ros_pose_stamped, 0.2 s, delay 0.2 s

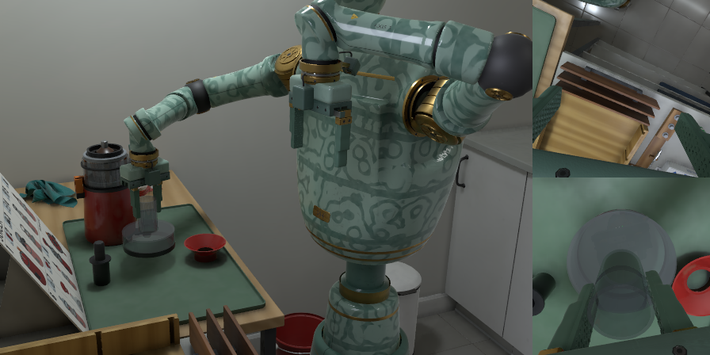R 427 -330 141, 0 0 -100, -99 -13 0, 47. L 344 230 433, 0 0 -100, 0 100 0, 110. Base. Camera 1004 1070 775, -52 -78 -35, -84 55 1
right_pose: {position: {x: 0.4273, y: -0.3296, z: 0.1414}, orientation: {x: -0.751, y: 0.661, z: -0.001, w: 0.001}}
right_gripper: {position: 0.0471}
left_pose: {position: {x: 0.3435, y: 0.2296, z: 0.4334}, orientation: {x: 0.001, y: -1.000, z: 0.000, w: 0.000}}
left_gripper: {position: 0.1100}
base: {forward: 0.0000, left: 0.0000, turn_left: 0.000}

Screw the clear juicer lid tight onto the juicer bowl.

right_pose: {position: {x: 0.4305, y: -0.3428, z: 0.2209}, orientation: {x: -0.878, y: 0.478, z: -0.001, w: 0.002}}
right_gripper: {position: 0.0370}
left_pose: {position: {x: 0.3435, y: 0.2295, z: 0.4334}, orientation: {x: 0.000, y: -1.000, z: 0.000, w: 0.000}}
